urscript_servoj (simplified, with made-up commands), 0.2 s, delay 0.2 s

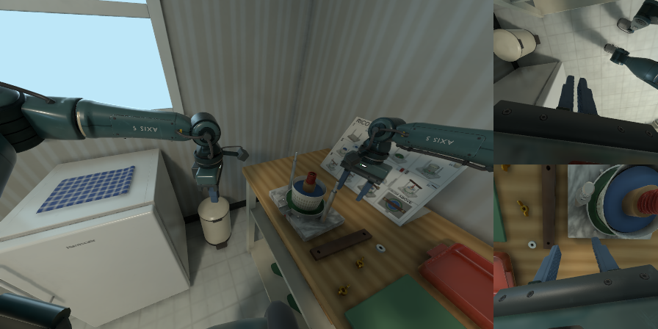R joints 104 37 -115 71 -66 79 -110, 557 -249 1021, -6 12 -99, 67 74 5, 52. L joints 113 40 -114 107 -76 77 -19, 441 163 1044, 1 0 -100, -99 -16 -1, 8. Torso joints 447. Base. Head 10 34. Camera 116 15 1393, 81 14 -56, 17 -99 0
right: servoj([1.8215, 0.6492, -2.0002, 1.2329, -1.1538, 1.3797, -1.9204])
right: rq_move(135)
left: servoj([1.9774, 0.6896, -1.9864, 1.8626, -1.3199, 1.3461, -0.3346])
left: rq_move(237)
set_torso([0.447])
set_base([0.000, 0.000, 0.0000])
set_head([0.1669, 0.6004])

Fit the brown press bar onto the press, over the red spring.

right: servoj([1.8271, 0.8517, -2.0766, 1.5329, -1.1738, 1.2533, -1.5804])
left: rq_move(234)
set_base([0.000, 0.000, -0.0001])
